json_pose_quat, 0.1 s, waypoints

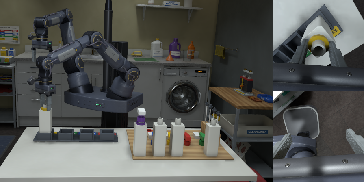R 307 -260 356, 0 0 -100, 0 -100 0, 110. L 586 -11 173, 0 1 -100, -27 -96 -1, 41. Base. Camera 1867 1034 635, -90 -38 -22, -40 91 5
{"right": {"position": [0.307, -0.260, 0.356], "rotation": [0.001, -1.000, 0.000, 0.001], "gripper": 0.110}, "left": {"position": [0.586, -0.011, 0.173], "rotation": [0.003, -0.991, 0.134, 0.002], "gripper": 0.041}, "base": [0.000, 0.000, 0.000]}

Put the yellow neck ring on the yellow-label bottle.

{"right": {"rotation": [0.000, -1.000, 0.000, 0.000]}, "left": {"position": [0.586, -0.012, 0.173], "rotation": [0.002, -0.991, 0.134, 0.000], "gripper": 0.053}, "base": [0.000, 0.000, -0.001]}
